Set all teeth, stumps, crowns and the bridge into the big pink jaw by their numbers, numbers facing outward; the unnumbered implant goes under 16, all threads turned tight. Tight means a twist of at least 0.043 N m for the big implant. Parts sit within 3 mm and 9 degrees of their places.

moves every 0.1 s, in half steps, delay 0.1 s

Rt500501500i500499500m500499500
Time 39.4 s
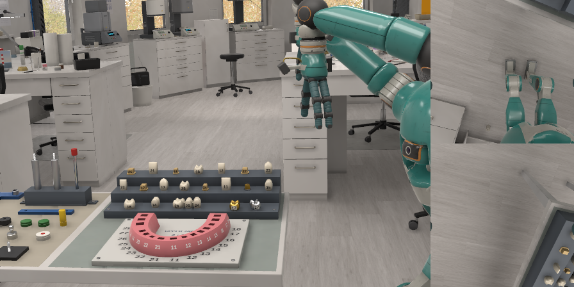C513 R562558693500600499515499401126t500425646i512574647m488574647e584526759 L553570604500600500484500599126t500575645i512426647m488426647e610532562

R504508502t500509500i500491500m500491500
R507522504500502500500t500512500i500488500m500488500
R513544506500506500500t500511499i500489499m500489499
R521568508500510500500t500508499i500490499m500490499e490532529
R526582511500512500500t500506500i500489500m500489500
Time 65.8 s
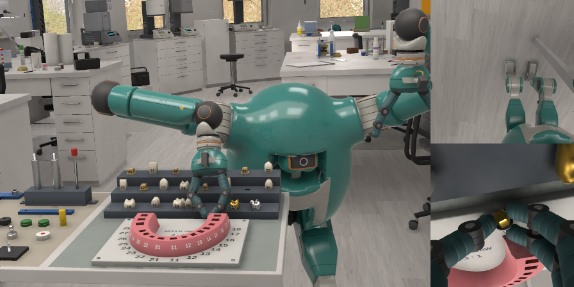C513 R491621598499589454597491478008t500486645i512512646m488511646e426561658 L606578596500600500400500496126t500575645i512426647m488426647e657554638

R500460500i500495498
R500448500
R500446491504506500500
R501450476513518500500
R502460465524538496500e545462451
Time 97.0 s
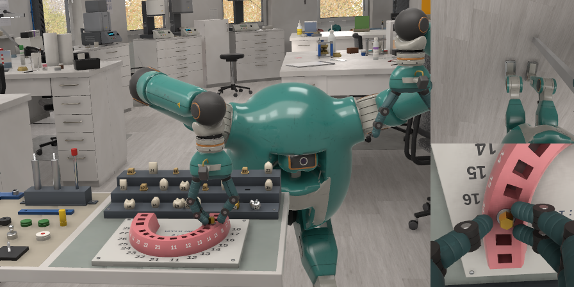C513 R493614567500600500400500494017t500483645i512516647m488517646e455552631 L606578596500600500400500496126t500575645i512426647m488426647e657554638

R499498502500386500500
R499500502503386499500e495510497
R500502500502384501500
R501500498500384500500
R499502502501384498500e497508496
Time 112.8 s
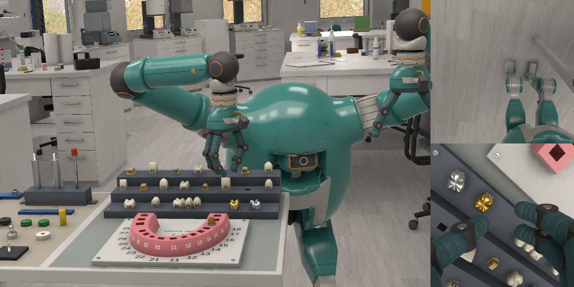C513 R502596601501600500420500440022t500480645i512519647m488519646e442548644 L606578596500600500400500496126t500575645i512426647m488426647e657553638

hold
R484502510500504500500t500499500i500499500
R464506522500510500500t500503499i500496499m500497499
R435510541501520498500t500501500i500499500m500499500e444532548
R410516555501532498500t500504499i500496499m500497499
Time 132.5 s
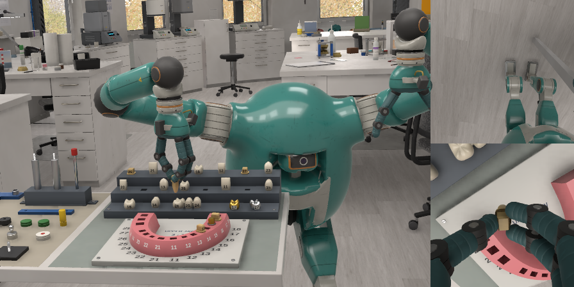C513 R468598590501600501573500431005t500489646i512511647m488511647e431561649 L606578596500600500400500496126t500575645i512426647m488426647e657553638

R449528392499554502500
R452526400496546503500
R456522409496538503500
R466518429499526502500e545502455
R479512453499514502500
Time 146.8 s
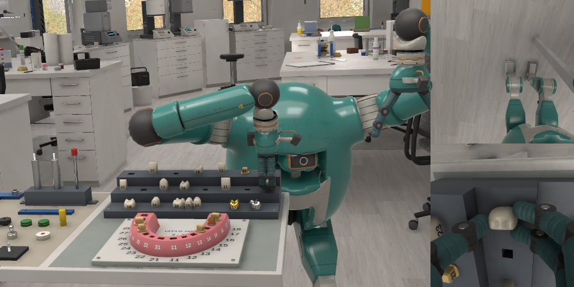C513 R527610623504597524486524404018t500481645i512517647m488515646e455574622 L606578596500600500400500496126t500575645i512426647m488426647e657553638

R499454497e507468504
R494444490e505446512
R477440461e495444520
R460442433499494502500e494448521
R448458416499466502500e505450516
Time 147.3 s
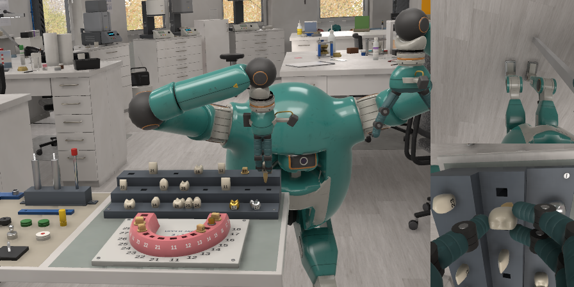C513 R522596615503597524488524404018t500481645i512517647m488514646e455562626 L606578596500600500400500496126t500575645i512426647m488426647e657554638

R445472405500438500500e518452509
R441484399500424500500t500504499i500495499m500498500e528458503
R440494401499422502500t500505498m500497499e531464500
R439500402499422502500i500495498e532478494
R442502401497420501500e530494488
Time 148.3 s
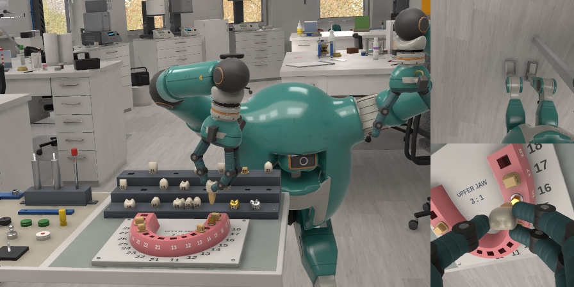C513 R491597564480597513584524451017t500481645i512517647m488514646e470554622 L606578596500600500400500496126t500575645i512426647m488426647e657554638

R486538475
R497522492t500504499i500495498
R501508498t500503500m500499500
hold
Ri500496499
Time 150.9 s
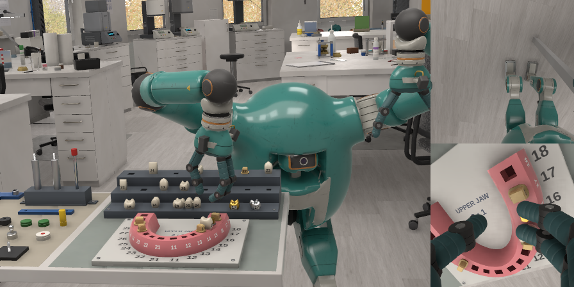C513 R491600580488599511575516436026t500477646i512521647m488520646e451552633 L606578596500600500400500496126t500575645i512426647m488426647e657554638

R514494628497572496500
R512498627497570496500
R513500630499566497500
R513502630499562497500
R514502628499558497500
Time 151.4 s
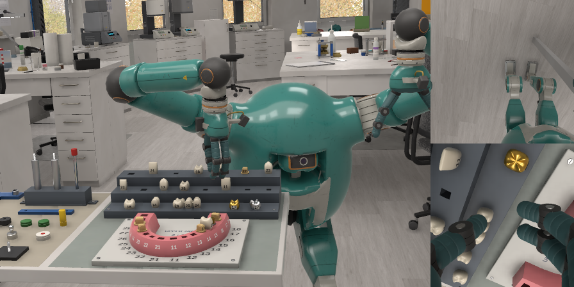C513 R495599615497599512523512404027t500477646i512521647m488521646e434551651 L606578596500600500400500496126t500575645i512426647m488426647e657554638

R512500623498548499500e461518547
R512500609500538500500e469520534
R509502581503526499500e482514522
R506502550503514499500
R504500524
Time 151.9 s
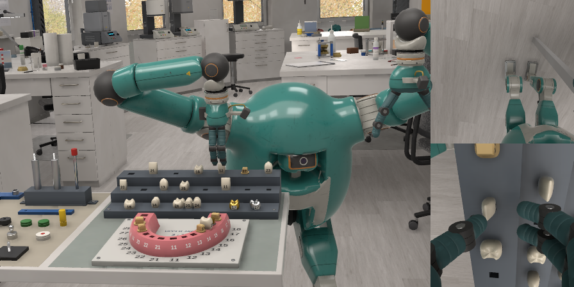C513 R498599643502599510488511401027t500477646i512521647m488521646e427555660 L606578596500600500400500496126t500575645i512426647m488426647e657554638

R501500507500502500500
hold
hold
R502516501t500504499i500496499m500497500
R502532501501502498500t500508498i500494498m500496499
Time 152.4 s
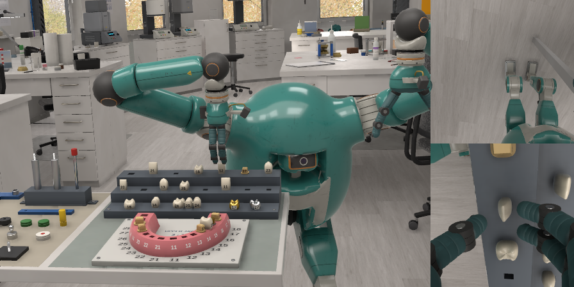C513 R498600644502599510486510401027t500478646i512521647m488521646e427555660 L606578596500600500400500496126t500575645i512426647m488426647e657554638

R500534500t500503500i500497500m500497500
R500530500t500507498i500495499m500495499
R500518500t500498501i500501501m500500501
hold
hold
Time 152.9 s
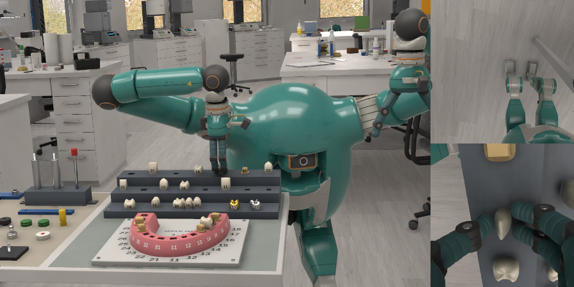C513 R498607645503599511486511402016t500483645i512516646m488517646e426557660 L606578596500600500400500496126t500575645i512426647m488426647e657554638

Rt500504500i500496500m500496500
Ri500495500m500495500
Rt500505500i500495500m500494500
Rt500505500i500495500m500495500
Rt500501500i500494500m500494500
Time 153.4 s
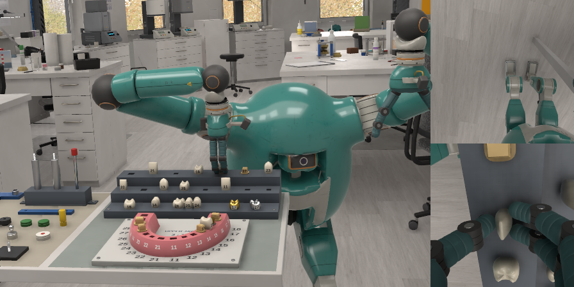C513 R498607645503599511486511402010t500486646i512513647m488513647e426557660 L606578596500600500400500496126t500575645i512426647m488426647e657554638

Rt500502499i500498499m500498499
Rt500506497i500497498m500496498
Rt500507497
R500498500t500507497i500496498m500495498
R500486500t500506498
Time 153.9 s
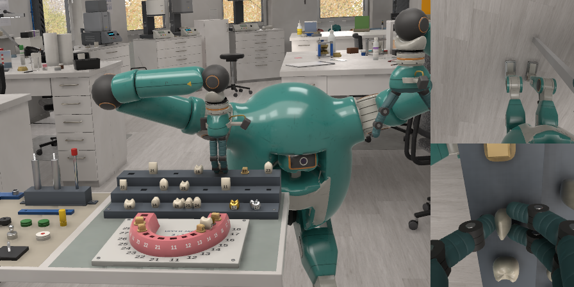C513 R498607645503599511486511402008t500487645i512512647m488512647e426557660 L606578596500600500400500496126t500575645i512426647m488426647e657554638

R500470500
R498454495
R496444482
R490450448
R481464412499498502500
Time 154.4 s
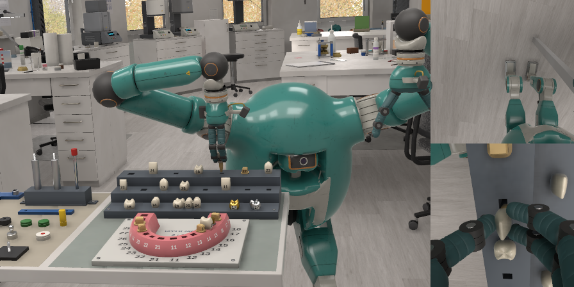C513 R497596641503599510486511402008t500487645i512512646m488512647e428555659 L606578596500600500400500496126t500575645i512426647m488426647e657554638

R476484392499488502500e521494468
R474498382500478500500
R474508379500472500500
R474516379499468502500
R474520379497468501500
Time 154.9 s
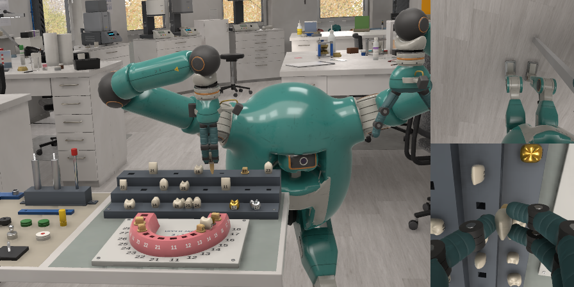C513 R491593611501599512503512401008t500487645i512512646m488512647e435555647 L606578596500600500400500496126t500575645i512426647m488426647e657554638

R475522380497472501500e539508450
R474524379497474501500e547506447
R474524379497474501500e553510444
R475524380497474501500e561516441
R474522382497476501500e574516438
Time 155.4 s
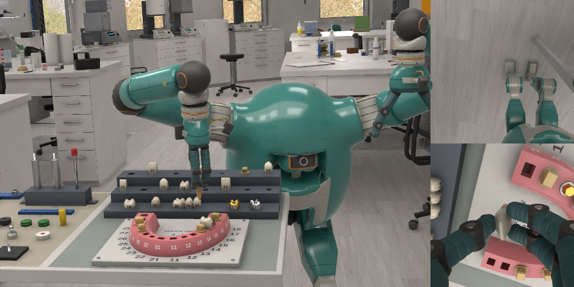C513 R484599578499599511528511405008t500487645i512512646m488512647e449559631 L606578596500600500400500496126t500575645i512426647m488426647e657554638

R477520399496482503500e574512446
R482516415496488503500
R485512428497490501500
R489510443497492501500
R493508461
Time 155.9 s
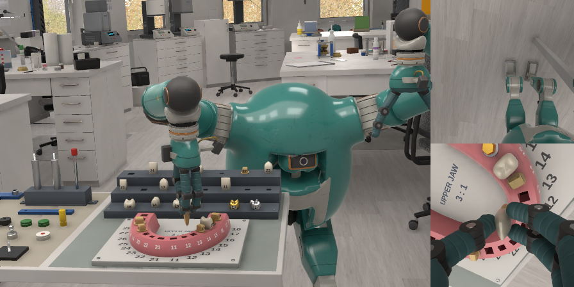C513 R478604554498599511540511409008t500487645i512512646m488512647e471563618 L606578596500600500400500496126t500575645i512426647m488426647e657554638

R496502480499498502500
R498500495499498502500
hold
hold
R499510497496500500500
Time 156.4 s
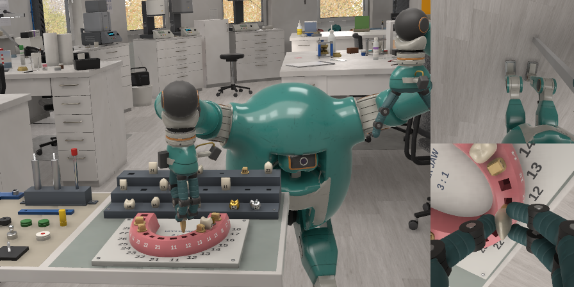C513 R477604550497599510542511410008t500487645i512512646m488512647e476564617 L606578596500600500400500496126t500575645i512426647m488426647e657554638

R501522498491500500500
R499532502
R499538502
R501532498501500498500
R501522498
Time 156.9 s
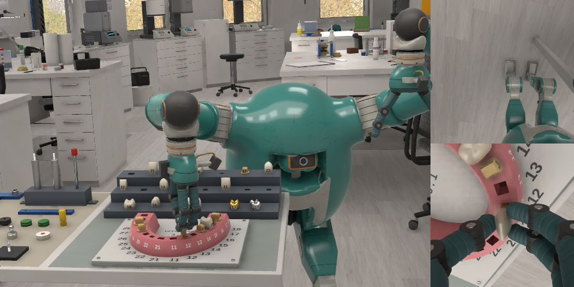C513 R477612550497600506542507409008t500487645i512512646m488512647e467567618 L606578596500600500400500496126t500575645i512426647m488426647e657554638

R500510500
hold
hold
hold
R498502499
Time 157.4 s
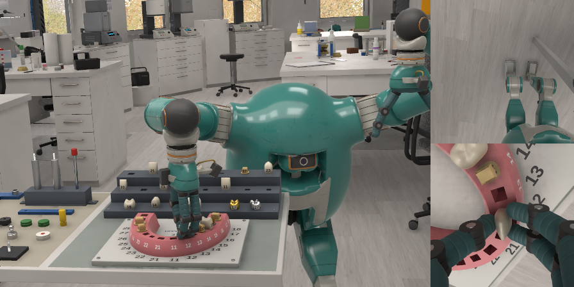C513 R478613550497600506542507409007t500487645i512512646m488511647e467567618 L606578596500600500400500496126t500575645i512426647m488426647e657554638

Rt500503499i500498499m500497499
R500500500t500499500i500499500m500499500
Rt500498500i500501500m500502500
R498498499t500497500i500503500m500503500
R498490499t500497500i500504500m500504500
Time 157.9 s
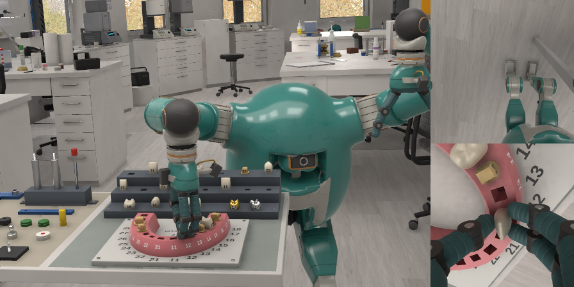C513 R477613550497600506542507409011t500485646i512513646m488513647e467567618 L606578596500600500400500496126t500575645i512426647m488426647e657554638

R499478502t500495500i500506500m500507500
R499458511m500505500
R495434529
R489428553500502500500e450456537
R483444579502504501500e421462554
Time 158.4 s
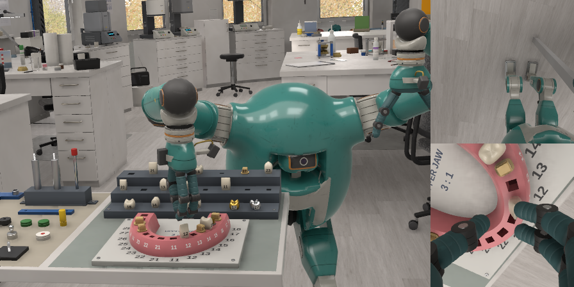C513 R476600556497600506542507409022t500480646i512519647m488519647e462560623 L606578595500600500400500496126t500575645i512426647m488426647e657554638

R478466597503510499500e407476565
R477484607504524500500
R476500614508534502500
R477512616509536500500
R475520617509534500500
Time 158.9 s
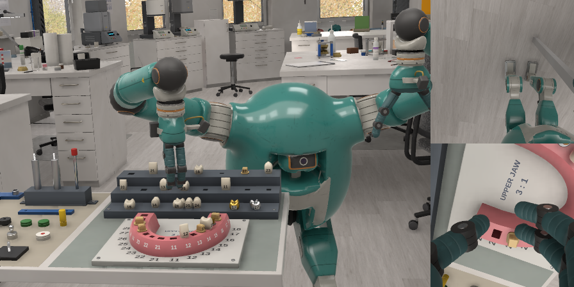C513 R470596586497599510520511403022t500480646i512519647m488519647e437558642 L606578596500600500400500496126t500575645i512426647m488426647e657554638

R475522617507530499500
R475524617508528497500
R476524615508528497500
R477522612507524499500
R478522605505520498500
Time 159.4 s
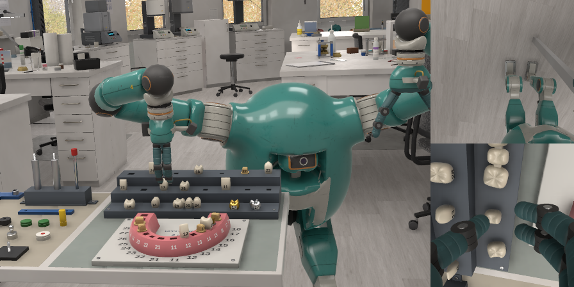C513 R463602618501599516495516401022t500480646i512519647m488519647e421563667 L606578596500600500400500496126t500575645i512426647m488426647e657554638

R481518591505516498500
R486512563504510500500
R494508535503504499500
R497504514
hold
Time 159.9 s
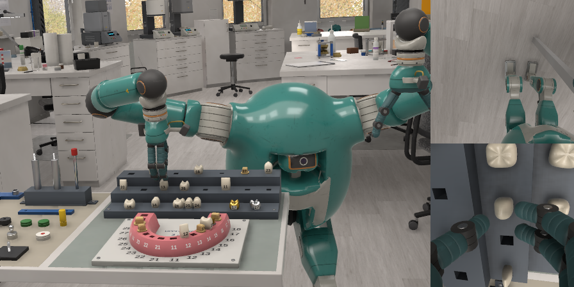C513 R460606633503598517487518402022t500480646i512519647m488519647e417566681 L606578596500600500400500496126t500575645i512426647m488426647e657554638

hold
R503514499502502501500
R504528502
R502532501502500501500
R500528500
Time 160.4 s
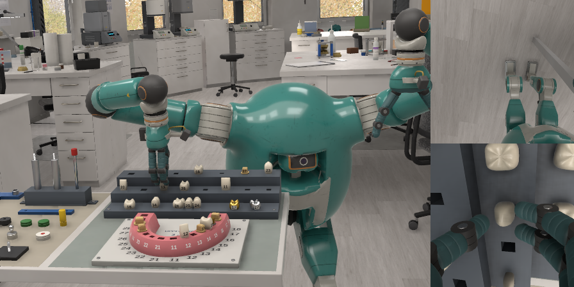C513 R461610633503598519486519403022t500480646i512519647m488519647e417567681 L606578596500600500400500496126t500575645i512426647m488426647e657554638

R500516500
hold
hold
R500500500t500504500i500496500m500495500
Rt500505500i500495500m500494500
Rt500505500i500495500m500494500
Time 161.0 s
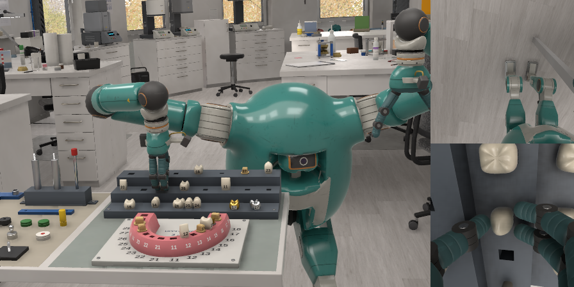C513 R461612633503598519486519403017t500482646i512516647m488516647e417567682 L606578596500600500400500496126t500575645i512426647m488426647e657554638

Rt500501500i500495500m500494500
Rt500502499i500499499m500498499
Rt500505498i500497499m500496498
R500498500t500508497
R500486500i500496499
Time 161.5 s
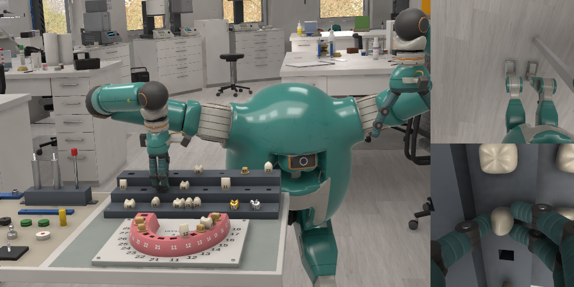C513 R461612633503598519486519403013t500484645i512515647m488513647e417567682 L606578596500600500400500496126t500575645i512426647m488426647e657554638

R501468498t500506498m500496498
R501452494i500495498m500495498
R504444484
R514448451
R523456415500494500500e531474412
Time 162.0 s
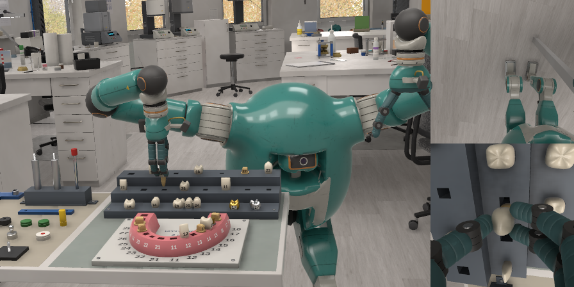C513 R462600628503598519486519403013t500484645i512515647m488514647e419565674 L606578596500600500400500496126t500575645i512426647m488426647e657554638

R530476392502476501500e543470396
R532490384500458500500e555470396
R533506380500450500500e561484396
R533510380497450501500e567492402
R533516380498452499500e573496409
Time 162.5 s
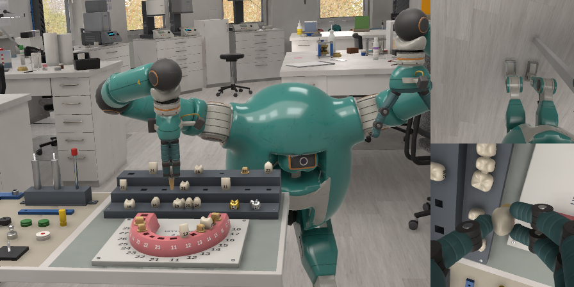C513 R470597597496598519521520404013t500484645i512515647m488514647e434559646 L606578596500600500400500496126t500575645i512426647m488426647e657554638

R533518382500454500500e583492416
R531520381499458502500e592496419
R530518383497460501500e600508422
R527516397497468501500e599514433
R523514411497476501500e600516443
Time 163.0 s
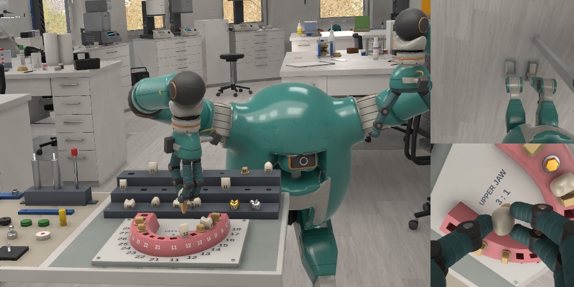C513 R479601565490598517554520419013t500484645i512515647m488514647e460559624 L606578595500600500400500496126t500575645i512426647m488426647e657554638

R519512427497482501500e597518455
R514510446499486502500e589520466
R506508465e569516479
R502504483498498499500e533506492
Re504500500
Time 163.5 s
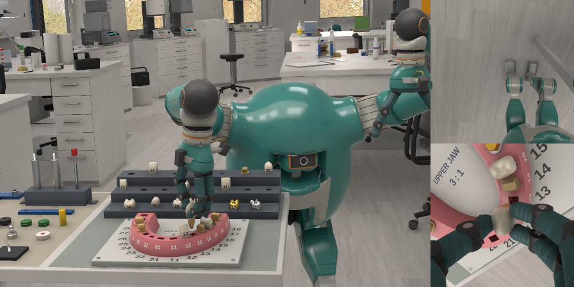C513 R482603553489598515562519424013t500484645i512515647m488514647e481563616 L606578595500600500400500496126t500575645i512426647m488426647e657553638

hold
hold
R500512500497498496500
R502524501496498491500
R501534503
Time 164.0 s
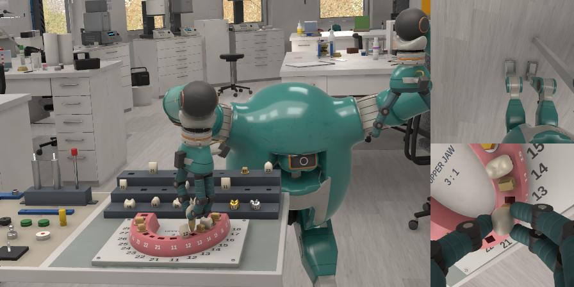C513 R482606552491599513564516424013t500484645i512515647m488514647e476563617 L606578596500600500400500496126t500575645i512426647m488426647e657554638

R499538502
R500532500
R500522500
R500512500
hold
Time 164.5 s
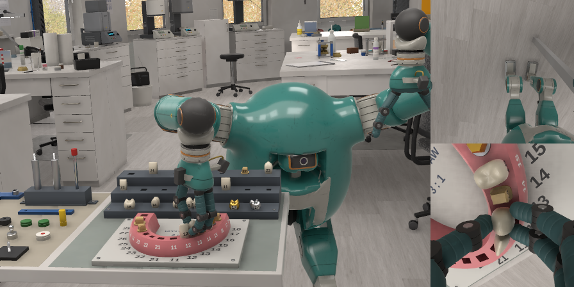C513 R482613553492599513564515424013t500484645i512515646m488514647e471566617 L606578596500600500400500496126t500575645i512426647m488426647e657554638

hold
R500500500t500502499i500498499m500498499
R500498500t500501500i500500501m500500501
Rt500499500i500501500m500502500
R500494500t500497500i500503500m500503500
R499484502m500503499
R501470507t500498500
R507450530m500503500
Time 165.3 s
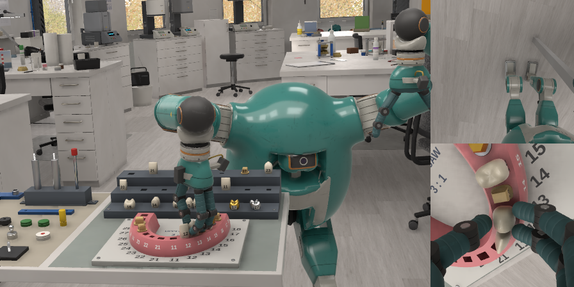C513 R482610553492599513564515424019t500481645i512518647m488517647e472565618 L606578596500600500400500496126t500575645i512426647m488426647e657554638

R514438556498502499500i500501500m500502500
R519452579498514499500t500499500e425464547
R520474593499526497500e420472552
R522490603497538496500e418482557
R527500612495548497500e419490562
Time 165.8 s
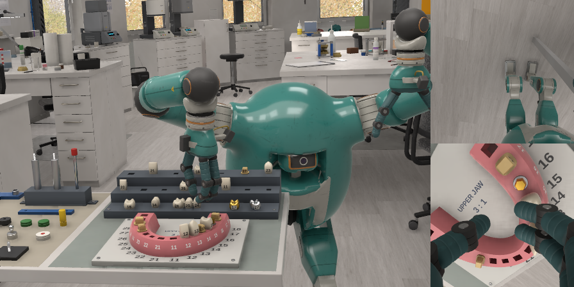C513 R487599572494599511553513416022t500480645i512519647m488519647e452556630 L606578596500600500400500496126t500575645i512426647m488426647e657554638

R527510619493554496500e425494565
R527514619495552497500e435498562
R529516620496548498500e449496557
R530518618496544498500
R528518613496538498500
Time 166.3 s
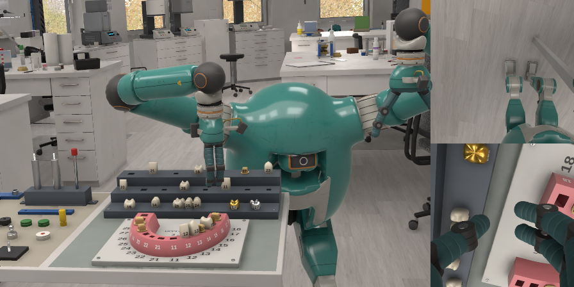C513 R494602605499600506510506401022t500480645i512519647m488519647e435555647 L606578596500600500400500496126t500575645i512426647m488426647e657554638

R527516607498534499500
R521512587499524497500
R514508556501514498500
R508504529
R504502511
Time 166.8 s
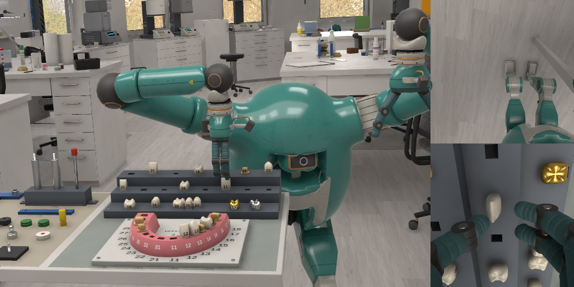C513 R500605627501600503487503401022t500480645i512519647m488519647e431555653 L606578596500600500400500496126t500575645i512426647m488426647e657554638

hold
R500500500500500500500
hold
Rt500501500i500499500m500499500
R501508498t500503499i500497499m500498499
R503518499501502498500t500510497i500492498m500493498
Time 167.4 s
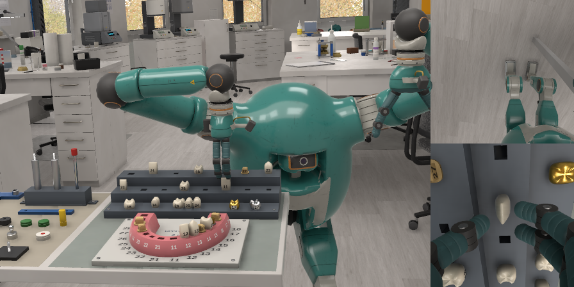C513 R500606628501600503487503401020t500481645i512518647m488518646e431555653 L606578596500600500400500496126t500575645i512426647m488426647e657554638

R503524499t500504499i500496499m500497499
R501526498t500509497i500493498m500493498
R500518500t500496502i500503501m500502501
R500508500
Rt500493503
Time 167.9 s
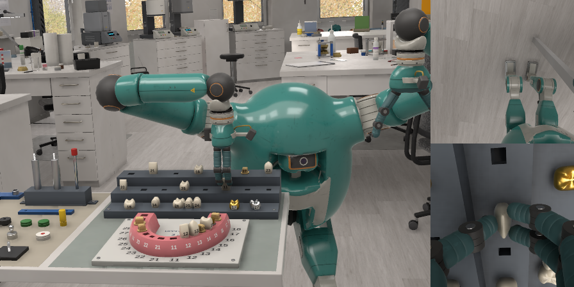C513 R500611628502600504486504401013t500485645i512515646m488515646e430557652 L606578596500600500400500496126t500575645i512426647m488426647e657554638

Rt500497501
Rt500501500i500500501
Rt500506499i500495500m500496500
Rt500506500
Rt500505500i500494500
Rt500499500i500495500m500496500
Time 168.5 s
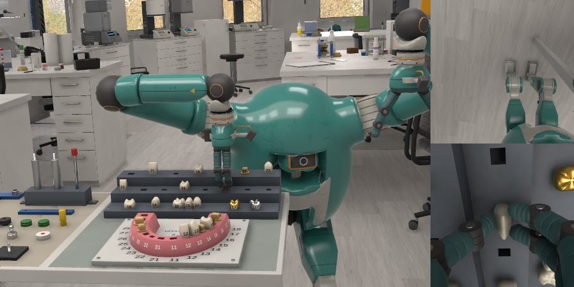C513 R501611628502600504486504401009t500487646i512513647m488513646e430557652 L606578596500600500400500496126t500575645i512426647m488426647e657554638

R500500500i500500499m500496501
Ri500501499m500496500
Rt500502500i500499500m500500499
Rt500506498i500495499m500499499
Rm500498499
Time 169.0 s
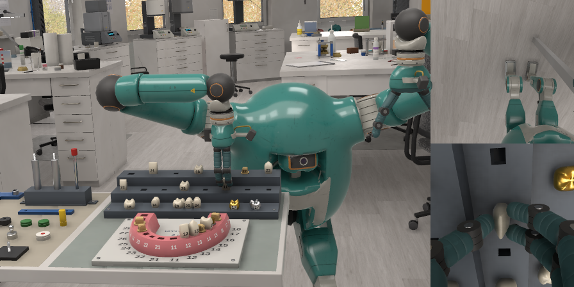C513 R501611628502600504486504401009t500486646i512511647m488511646e430557652 L606578596500600500400500496126t500575645i512426647m488426647e657554638

Rt500504498i500496499
R500490500
R500472500m500497499
R499452497t500504499e506482505
R497436492e509476504
